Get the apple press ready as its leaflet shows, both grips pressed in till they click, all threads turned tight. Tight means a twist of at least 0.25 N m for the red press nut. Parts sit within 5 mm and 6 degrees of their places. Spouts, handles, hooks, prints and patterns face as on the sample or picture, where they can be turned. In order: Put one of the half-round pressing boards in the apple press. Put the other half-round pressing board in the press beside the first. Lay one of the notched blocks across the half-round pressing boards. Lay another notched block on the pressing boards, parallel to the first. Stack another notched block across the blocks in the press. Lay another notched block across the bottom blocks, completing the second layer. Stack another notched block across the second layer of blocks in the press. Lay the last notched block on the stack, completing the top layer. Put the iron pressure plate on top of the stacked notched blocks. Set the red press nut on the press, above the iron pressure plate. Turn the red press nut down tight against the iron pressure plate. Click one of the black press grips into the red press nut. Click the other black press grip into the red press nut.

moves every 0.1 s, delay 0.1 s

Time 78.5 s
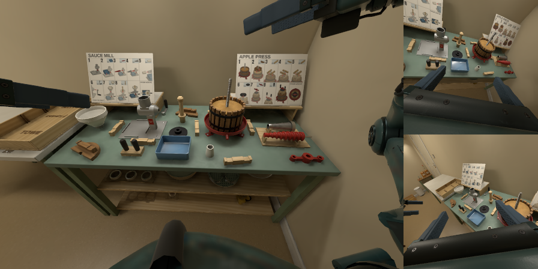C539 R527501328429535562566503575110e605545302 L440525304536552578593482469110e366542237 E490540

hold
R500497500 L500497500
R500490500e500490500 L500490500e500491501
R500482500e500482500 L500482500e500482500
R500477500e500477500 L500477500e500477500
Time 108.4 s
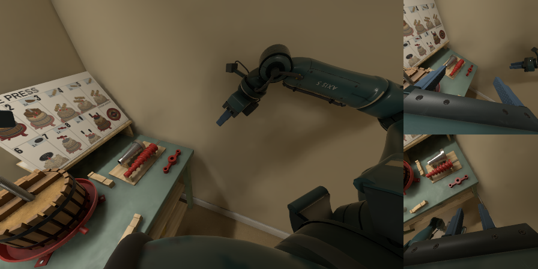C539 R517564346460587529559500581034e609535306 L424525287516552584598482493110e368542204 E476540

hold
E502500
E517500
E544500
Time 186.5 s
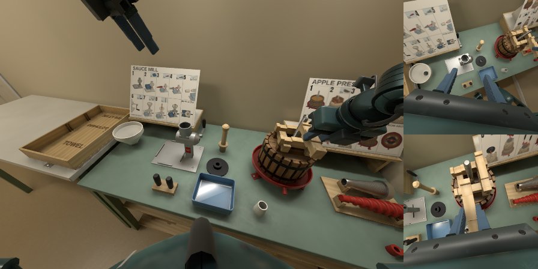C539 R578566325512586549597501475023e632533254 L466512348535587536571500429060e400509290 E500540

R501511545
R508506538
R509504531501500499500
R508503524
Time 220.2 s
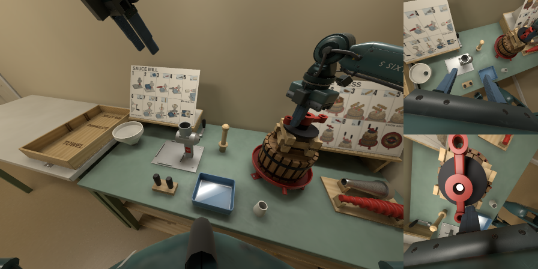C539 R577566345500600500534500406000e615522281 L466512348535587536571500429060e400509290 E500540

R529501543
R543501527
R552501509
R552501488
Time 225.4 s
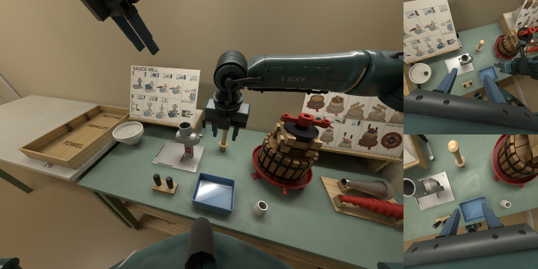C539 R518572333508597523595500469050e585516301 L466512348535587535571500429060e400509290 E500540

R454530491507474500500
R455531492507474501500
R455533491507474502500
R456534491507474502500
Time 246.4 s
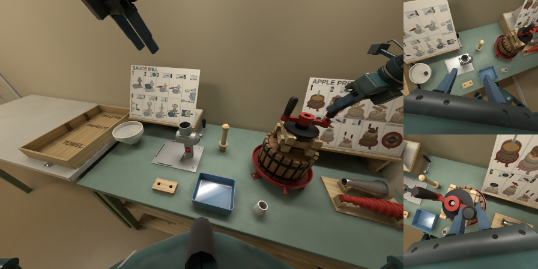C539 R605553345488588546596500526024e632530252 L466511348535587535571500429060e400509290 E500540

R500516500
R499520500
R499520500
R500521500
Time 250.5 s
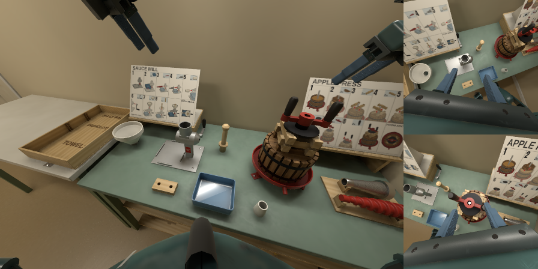C539 R595529342488587548597500525060e629522258 L466511348535587535571500429060e400509290 E500540

hold
hold
hold
hold
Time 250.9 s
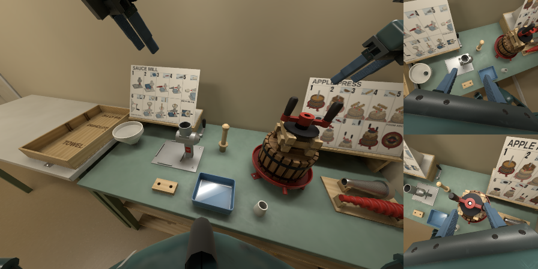C539 R595529342488587548597500525060e628522258 L466511348535587535571500429060e400509290 E500540

hold
hold
hold
hold
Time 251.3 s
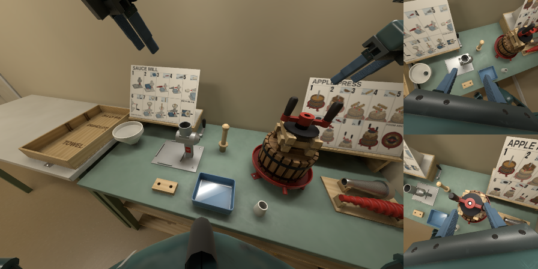C539 R595529342488587548597500525060e628522258 L466511348535587535571500429060e400509290 E500540

done
